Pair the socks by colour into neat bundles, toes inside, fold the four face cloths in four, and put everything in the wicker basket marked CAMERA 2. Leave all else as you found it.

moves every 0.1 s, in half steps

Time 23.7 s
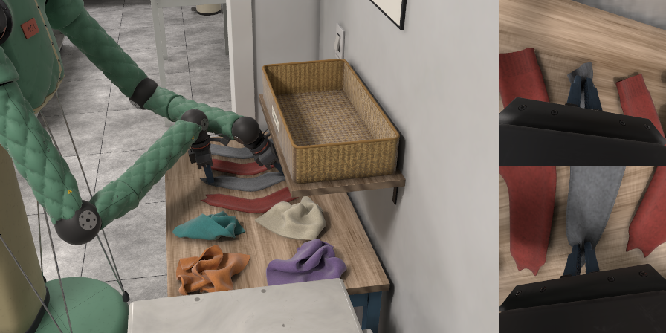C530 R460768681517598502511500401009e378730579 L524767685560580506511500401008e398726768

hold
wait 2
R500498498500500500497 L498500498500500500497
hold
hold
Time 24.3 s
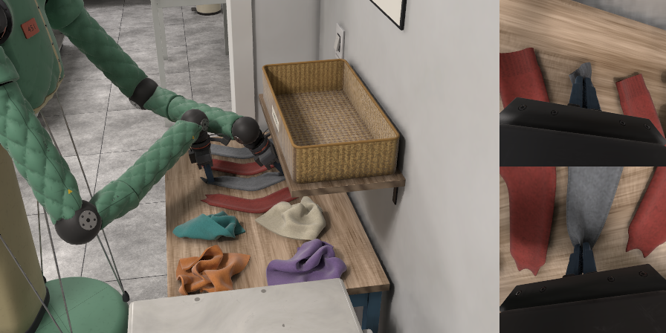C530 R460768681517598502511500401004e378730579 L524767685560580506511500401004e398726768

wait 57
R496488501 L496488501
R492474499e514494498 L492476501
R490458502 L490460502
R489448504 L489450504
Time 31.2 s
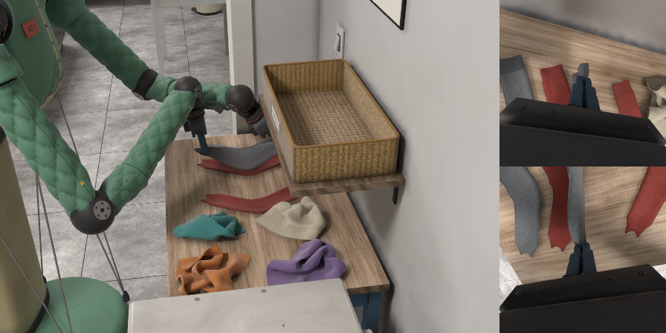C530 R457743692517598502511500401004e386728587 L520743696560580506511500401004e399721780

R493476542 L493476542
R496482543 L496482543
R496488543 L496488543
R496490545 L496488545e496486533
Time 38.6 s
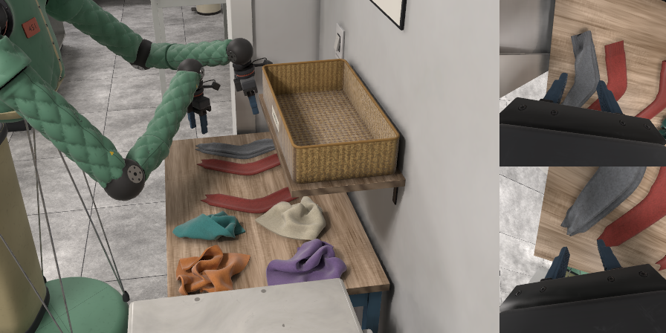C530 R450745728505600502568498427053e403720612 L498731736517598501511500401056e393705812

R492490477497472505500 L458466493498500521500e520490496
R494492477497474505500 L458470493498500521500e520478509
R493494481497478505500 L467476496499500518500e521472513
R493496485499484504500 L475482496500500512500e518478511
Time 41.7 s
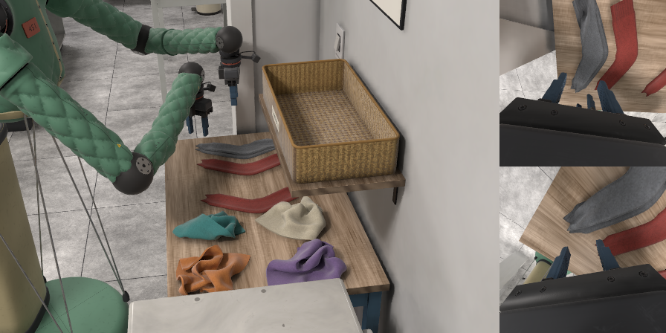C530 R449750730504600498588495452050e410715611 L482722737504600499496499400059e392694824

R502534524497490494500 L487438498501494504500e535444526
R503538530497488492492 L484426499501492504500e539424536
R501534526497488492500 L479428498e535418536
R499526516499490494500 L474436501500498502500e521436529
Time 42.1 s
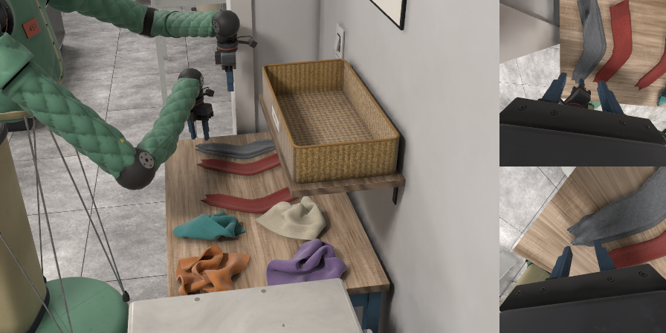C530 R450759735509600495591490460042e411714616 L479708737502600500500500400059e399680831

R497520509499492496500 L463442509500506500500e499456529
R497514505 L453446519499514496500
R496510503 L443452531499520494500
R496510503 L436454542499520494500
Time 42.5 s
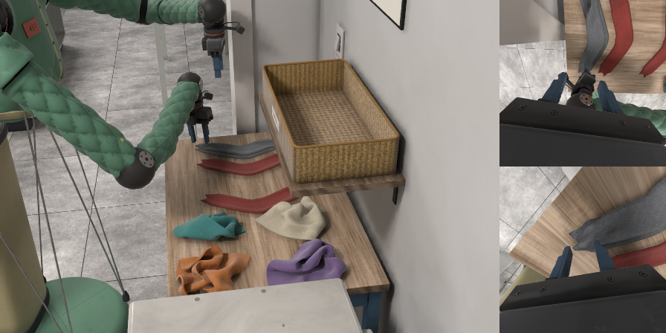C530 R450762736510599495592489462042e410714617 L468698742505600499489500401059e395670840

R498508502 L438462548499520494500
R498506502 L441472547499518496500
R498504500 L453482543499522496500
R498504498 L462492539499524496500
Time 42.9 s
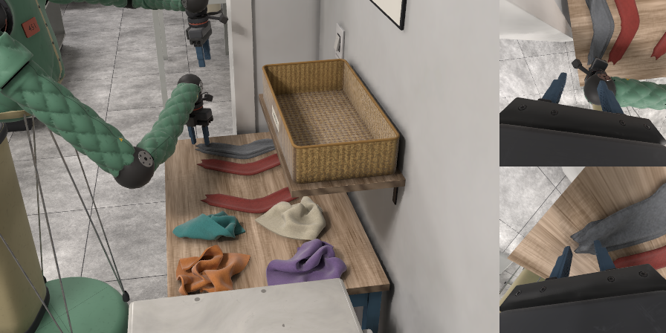C530 R450764737510599495592489462042e410715618 L457693753509600497474500403059e381658853

R499504496 L469500540497526494500
R499502496 L471506542497528494500e434448540
R498500498 L474510545497530496500e437448536
R498502498 L474514545497530496500
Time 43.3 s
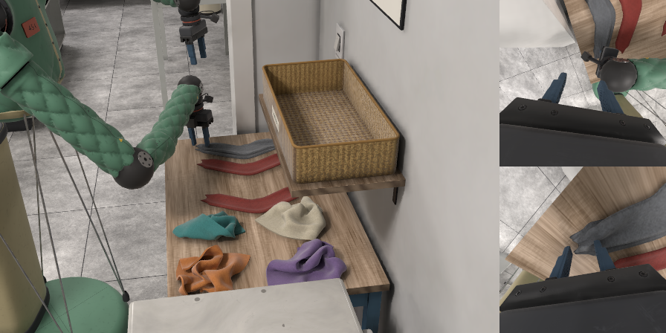C530 R450765737510599496592489462042e410715618 L452695762511599493454499411059e367646862

L475514543497530494500
R498500498 L475518543497530494500
R498500498 L478522538497530496500
L482522534497528496500
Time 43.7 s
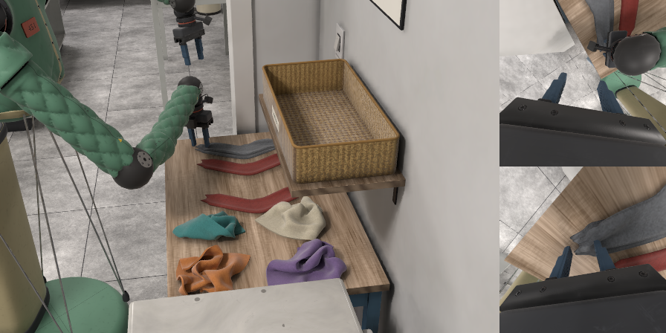C530 R450766737510599495592489462042e409715618 L447700771512599488435499424059e356629868

R500500498 L485524527497530496500
R500500498 L487524521497530494500
R498500498 L488526514497530494500
R498500498 L491526508497528494500
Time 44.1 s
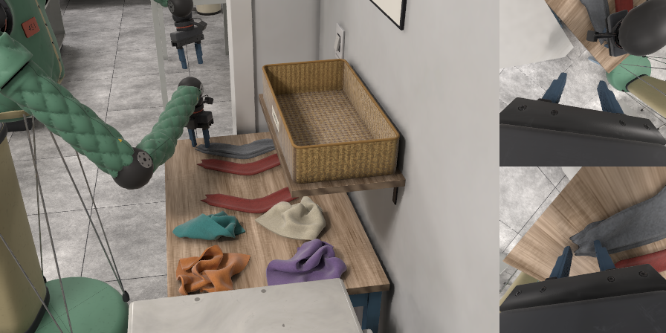C530 R450766737510599495592489462042e409715618 L445706776512598483420500440059e351619869

R498500498 L492528501495528497500
R498500498 L494532499493530497500
R498500498 L493534497491530497500
R498500498 L493538497491528497500
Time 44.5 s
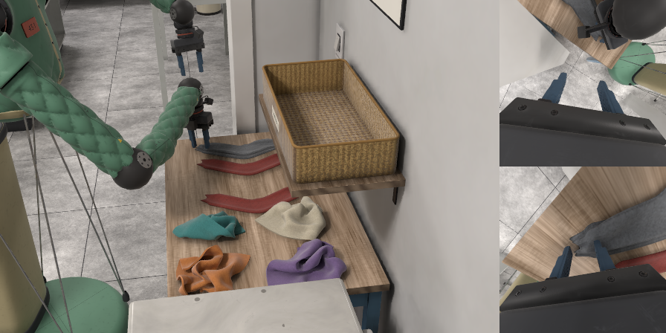C530 R450767737510599495592489462042e409716618 L444714776510596475409499458059e351619870

R498500498 L495540497493528497500
L495542497493530495500
R498500498 L496546499493530497500
L496544499493526497500
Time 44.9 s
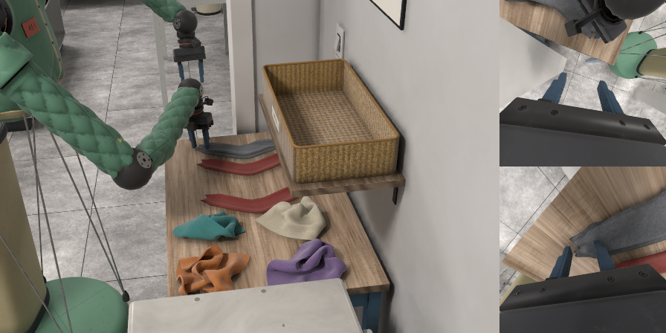C530 R450768737510599495592489462042e409716618 L444724776506595469402499479059e351623869

R500500498 L496538499493522497500
L498524498495516497500
R498498498 L498512498
L498502498500504500500
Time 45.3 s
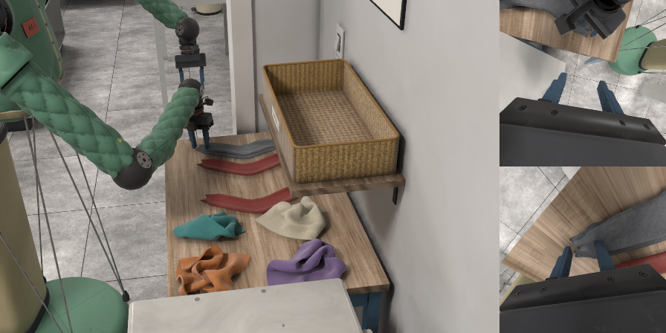C530 R450768737510599495592489462042e409716618 L444729776504594465401500489059e352627869

hold
hold
R498500498502500502497
R500500498503500504494
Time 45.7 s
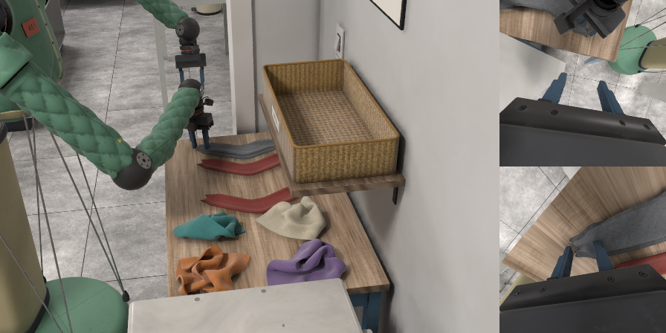C530 R450768737509600496592490462036e409716617 L444729776503594465401500489059e352628869

R502500498500500502500
R504500497500500498494
R505500495499500494500
R505500495497500494494
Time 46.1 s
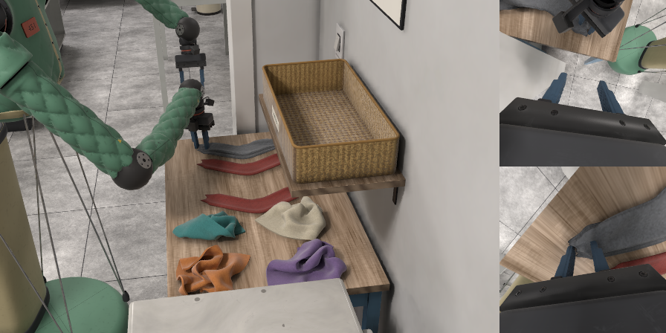C530 R451768737511599496592488462024e409716617 L444729776503594465401500489059e352628869

R505500495497500494500
R505500495497500492495
R505500495496500491500
R505500495496500489495
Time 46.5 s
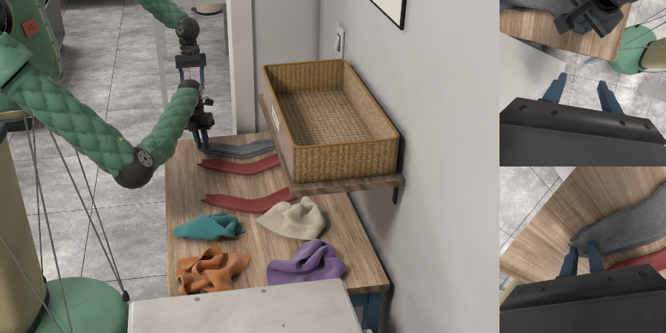C530 R452768736516598493591482462014e410715617 L444729776503594465401500489059e352628869

R505500495495500485500
R505500495493500483495
R507502495493500483500
R507502495493500485496
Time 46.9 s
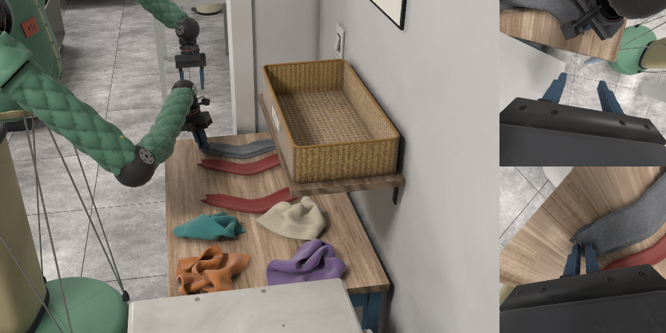C530 R453768736527596489588471464004e411714618 L443729776503594465401500489059e352628869

R509504494496502489500
R503502495496500491500
R501502496
hold
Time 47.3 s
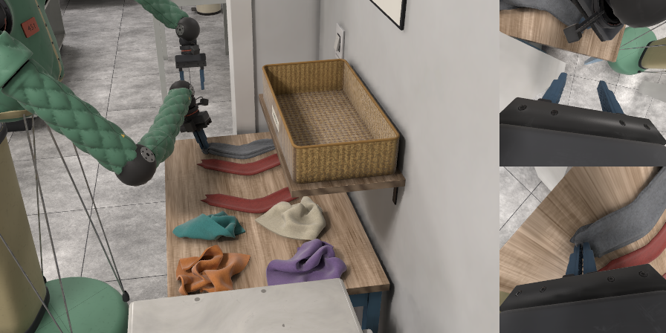C530 R454768736532594487587466464004e412713618 L444729776503594465401500489059e352628869

hold
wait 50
R501496496500502502500
R501490496501502504500
R501482496503500506500
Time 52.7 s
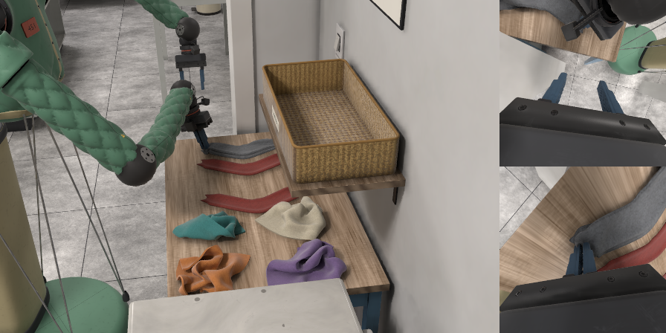C530 R454767735530595487587467463004e412713618 L444729776503594465401500489059e352628869

R500474498506498509500
R502472498506500511500
R504472497506500513500
R506476497507500515500e511490506
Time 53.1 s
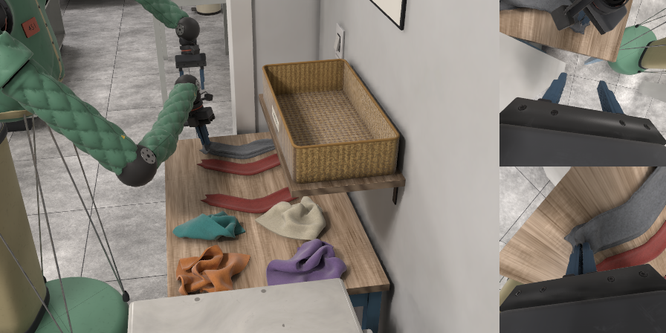C530 R455762735522597491590476463004e412713617 L444729776503594465401500489059e352628869

R509478496507500517500
R513478494507500517500
R515480491507500517500
R515484491507500515500
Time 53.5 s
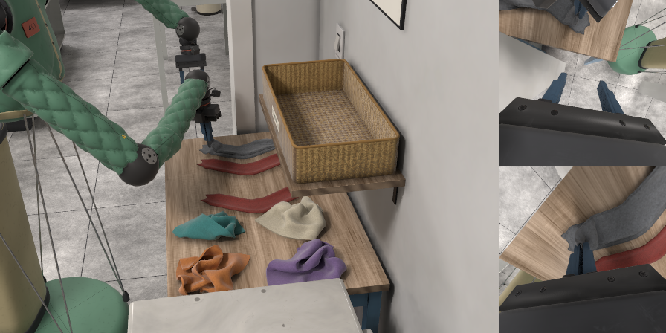C530 R458758734510599496592489462004e414711616 L444729776503594465401500489059e352628869

R511488492504500509500
R505492495503500504500
hold
R498496498500500500500
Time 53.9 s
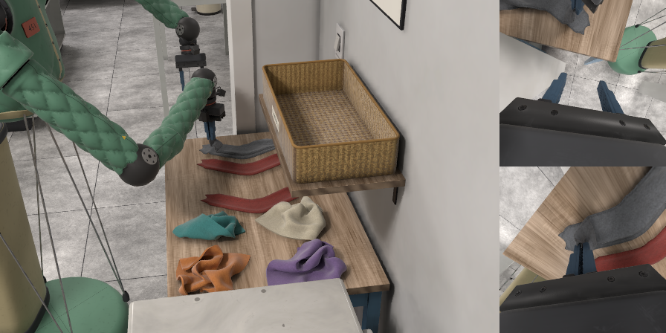C530 R460757733505600498592494462004e414711615 L444729776503594465401500489059e352627869

hold
hold
R503496495503500506500
R511492492506500513500
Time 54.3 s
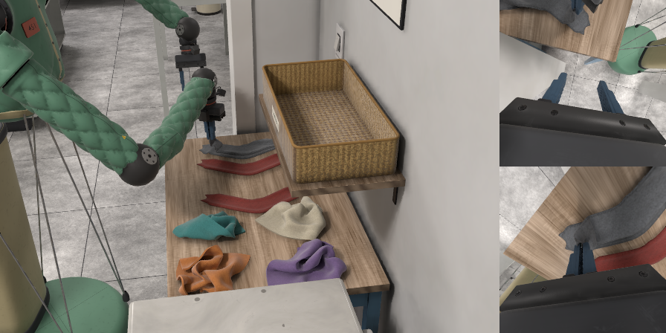C530 R460757733504600499592496462004e414711615 L444729776503594465401500489059e352628869

R522492488507500519500
R528492487511500525500
R530494486511500526500
R532498484511500526500
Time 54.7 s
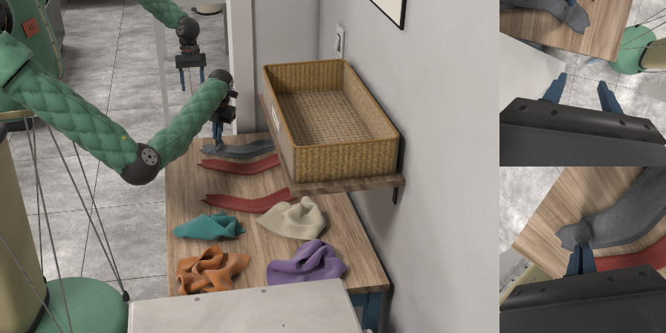C530 R466756731487599505591514462004e415710615 L444729776503594465401500489059e352628869

R530502486511500525500
R528508487510500523500
R528512487510500521500
R526514485509502519500
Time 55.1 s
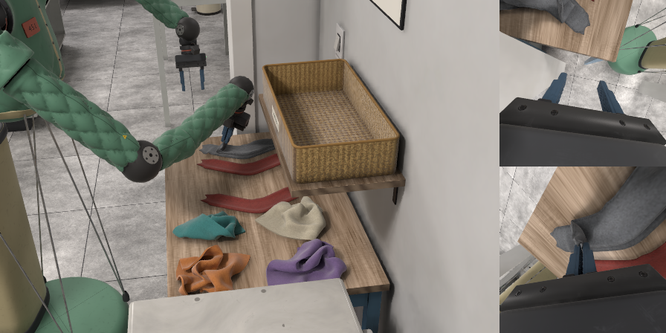C530 R473758728470595512587533464004e416710618 L444729776503594465401500489059e352627869

R524518487509502519500
R520522488507500515500
R513520492504500511500
R507514495503500508500
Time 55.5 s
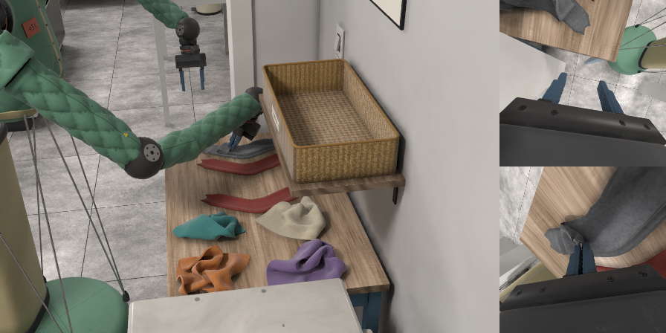C530 R477763726459589517582545465004e416709621 L444729776503594465401500489059e352627869

R502506498503500504500
hold
hold
hold
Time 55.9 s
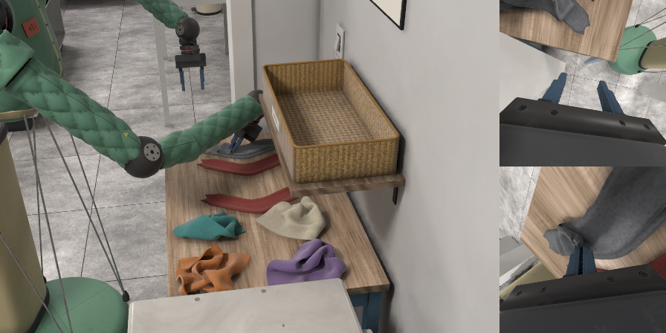C530 R478764726457588518582547466004e416709621 L444729776503594465401500489059e352627869

R502498498500500500504
R505498495500500500514
R507496495
R509496494500500500509
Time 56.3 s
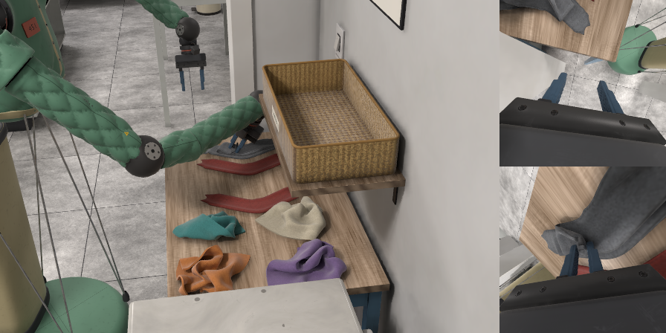C530 R479764725457588518581547466026e417708622 L444729776503594465401500489059e352627869

R509494494500500498500
R507488495499500494505
R507468493496500489500
R505450495493500481503
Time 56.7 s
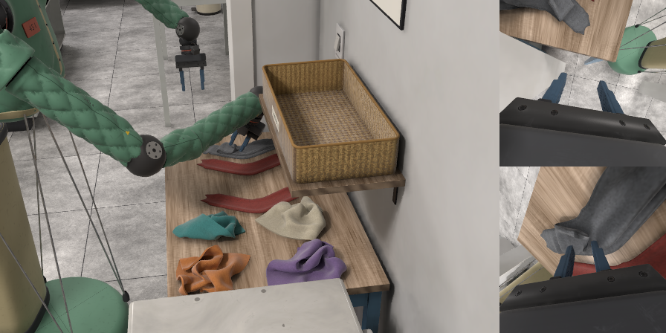C530 R482760724462591516584541465035e418707620 L444729776503594465401500489059e352627869

R498450498490500479500
R487462504490500479500
R466472512490500477500
R445480520492500477504
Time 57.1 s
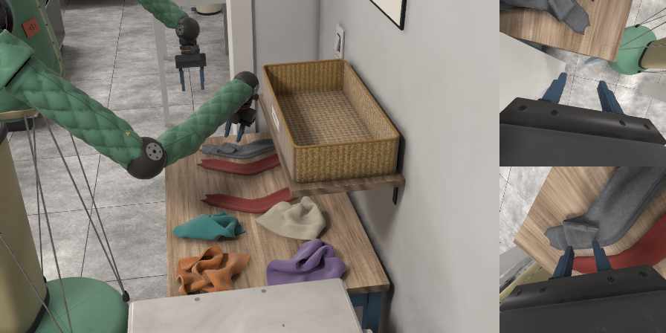C530 R477753726478597509589524462039e419707616 L444729776503594465401500489059e352627869

R429484525492500479500
R422488528490500479500e491510506
R428496527491500481500
R439504523493500485500
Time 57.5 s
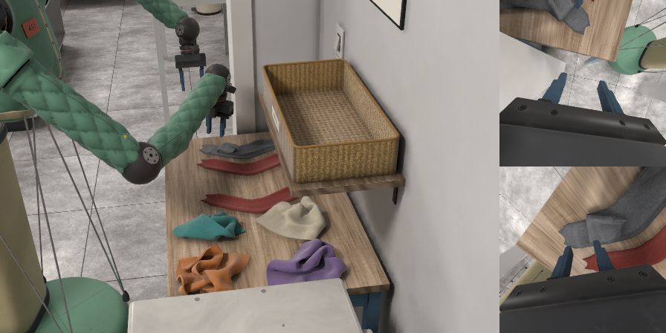C530 R462752732492600503592508461039e416710615 L443729776503594465401500489059e352627869

R447514520496498489500
R454522516496498491500
R463522511497500492500
R473518507497500494500
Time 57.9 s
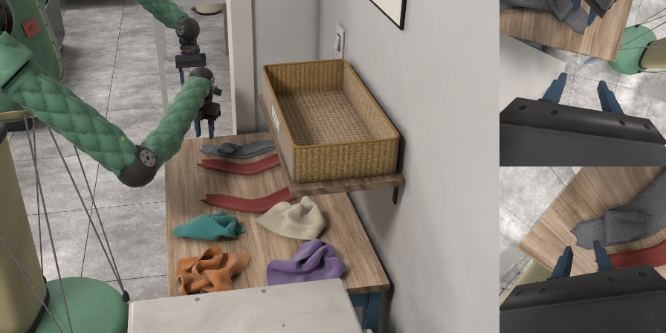C530 R453757736499600500592501462039e412713616 L444729776503594465401500489059e352628869

R486508502
hold
R498498498
hold
R498500498
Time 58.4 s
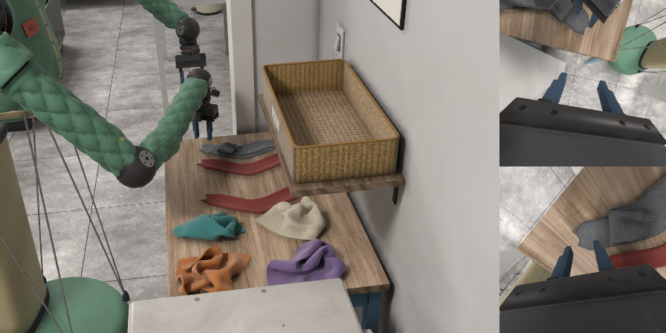C530 R453758736500600500592500462039e412713616 L444729776503594465401500489059e352628869

R498508498500500498500
R496518501499500496497
R496526501499500496500
R496532501499500494500
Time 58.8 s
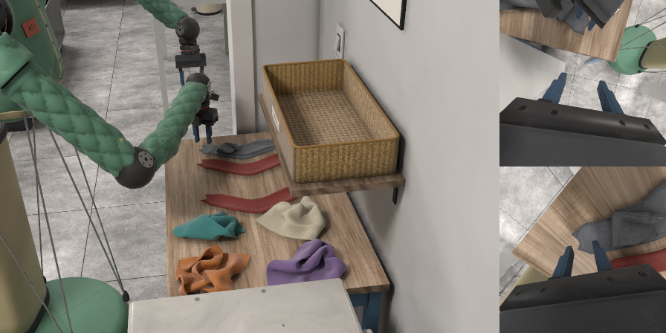C530 R452763736502600499592498462036e411714617 L444729776503594465401500489059e352628869

R496528499
R496522499
R498516498500500498500
R498510498
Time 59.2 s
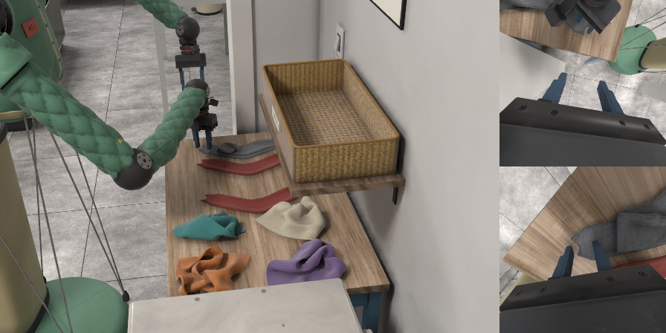C530 R452768736504600498592496462036e409716617 L444729776503594465401500489059e352628869

R498504498
R500500498
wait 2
R498500498
R498500498500500500493
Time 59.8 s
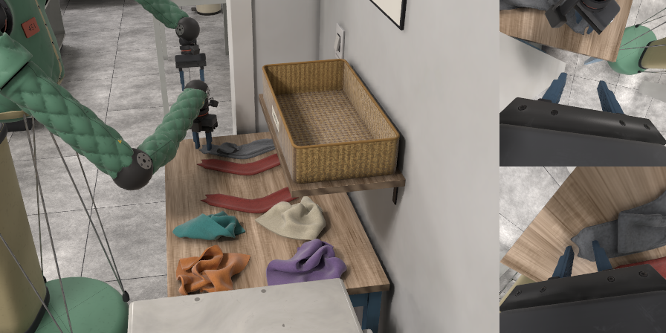C530 R452769736504600498592495462036e409716617 L444729776503594465401500489059e352628869

R502500498
R505500495500500500486
R505500495500500498500
R505500495499500496494
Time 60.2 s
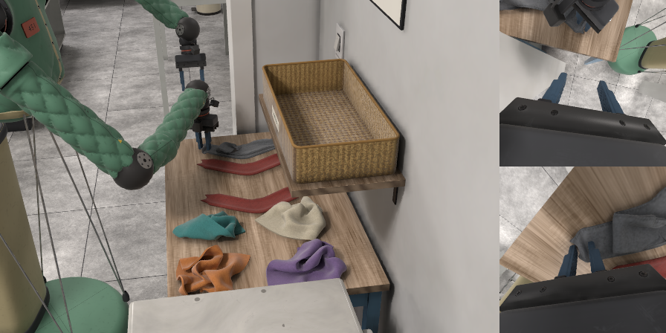C530 R453768736505600498592494462016e409715617 L444729776503594465401500489059e352628869

R505500495497500494500
R505500495497500494494
R505500495497500492500
R505500493496500489497
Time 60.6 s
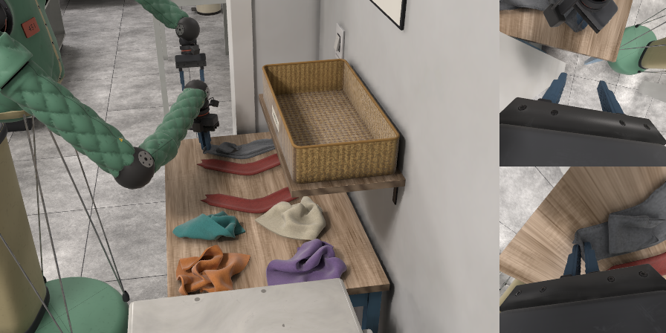C530 R455768735510599496592489462004e410715617 L444729776503594465401500489059e352628869

R503500495496500489500
R501500496496500491500
hold
hold
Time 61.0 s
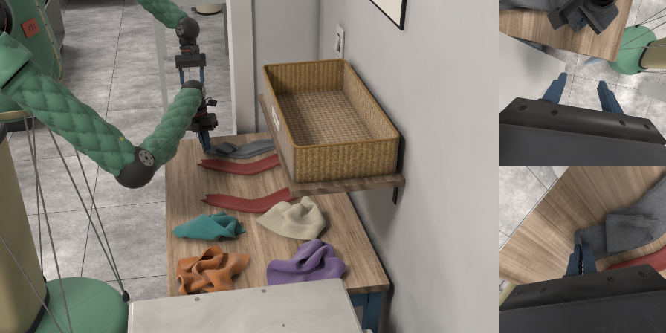C530 R455768735516599494591483462004e411714617 L443729776503594465401500489059e352628869

R501500496500500498500
hold
hold
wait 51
R501494496500500500500
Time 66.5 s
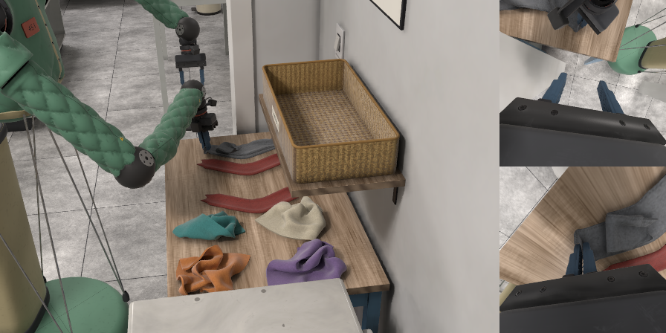C530 R455768735516599494591483462004e411714617 L444729776503594465401500489059e352628869

R501486496500500502500
R504474497501500504500
R504468497503500506500
R507468495504500509500
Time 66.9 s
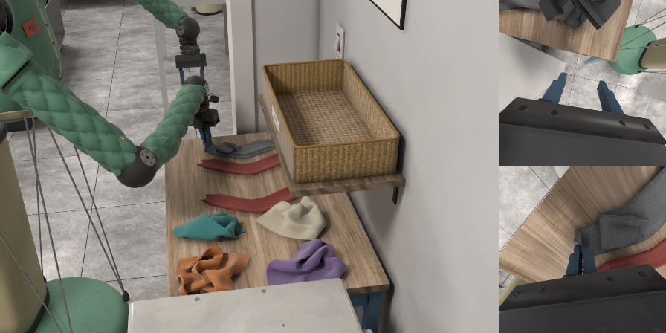C530 R456764734512599495591487462004e412713616 L444729776503594465401500489059e352628869

R511470492506500513500
R517470491507500515500
R520474488507500517500
R524482487507500519500
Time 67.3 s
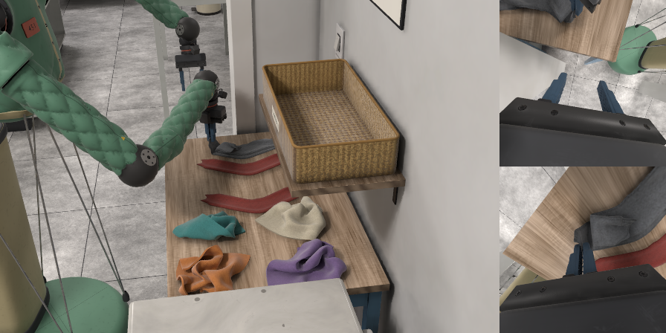C530 R461758733500600500592499462004e413712615 L444729776503594465401500489059e352628869

R522490488510500521500
R523494490510500523500
R524496487511500525500
R526494487511500525500
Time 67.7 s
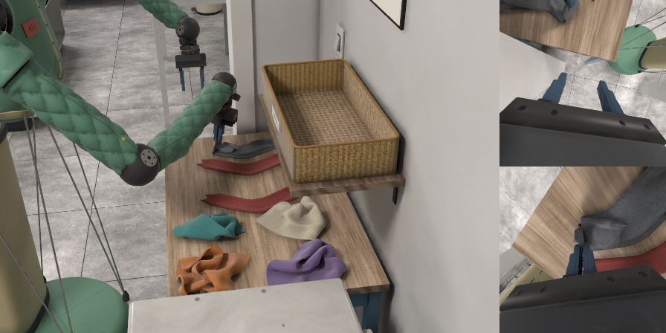C530 R466758730483598507591518462004e414711616 L444729776503594465401500489059e352628869

R526496487511500525500
R525500489510500523500
R521506490510500521500
R520512488509502519500
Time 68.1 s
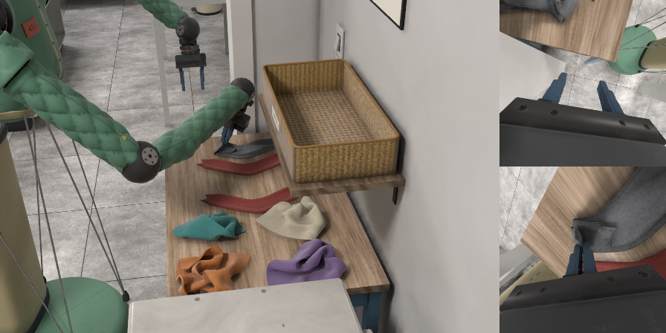C530 R472759729467593514586536464004e415710618 L444729776503594465401500489059e352627869

R520516488507502519500
R516516489507500515500
R509512494506500511500
R504504497503500506500
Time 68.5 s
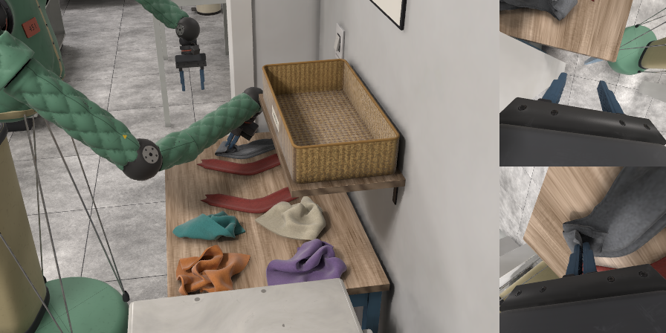C530 R475763727457588518581547466004e415710620 L444729776503594465401500489059e352627869

R500498498
hold
hold
hold
R502498498500500500504
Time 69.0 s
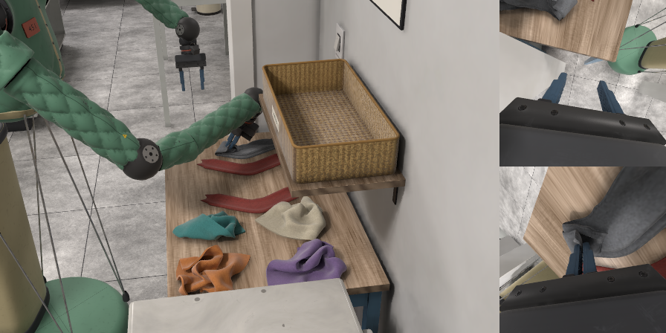C530 R475763727457589518582547466004e415710621 L444729776503594465401500489059e352627869

R504498497500500500514
R507496495
R507494493500500500522
R509492494500500498500e516482509
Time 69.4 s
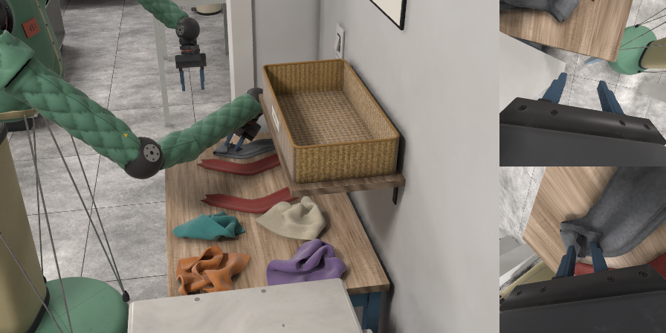C530 R477762726457588518582547466027e416709621 L444729776503594465401500489059e352627869

R509488494497500494504
R509468494496500489500
R505450495493500483503
R503444493491506481500
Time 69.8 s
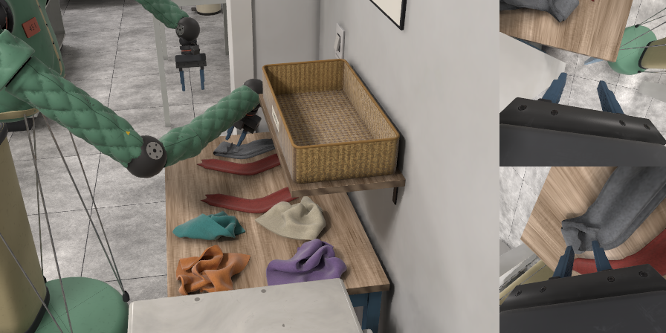C530 R479755726466593514585537464034e419707618 L444729776503594465401500489059e352627869

R498448488491512483500
R489454475491518485500
R481458463490522488504
R473460450490524488500
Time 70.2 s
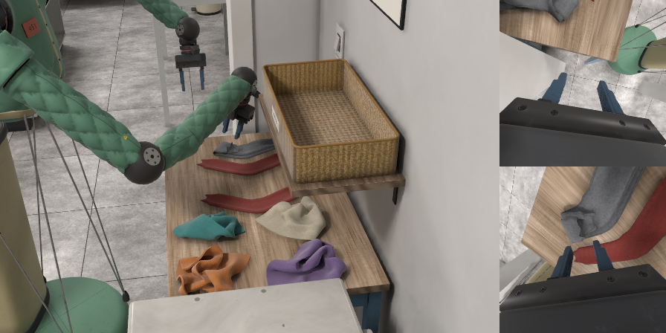C530 R477746720478597511583525449038e418707610 L444729776503594465401500489059e352627869

R465462441490524488500
R459466432490524488500
R456466427490524488504e491496428
R454468425490526488500e510470411
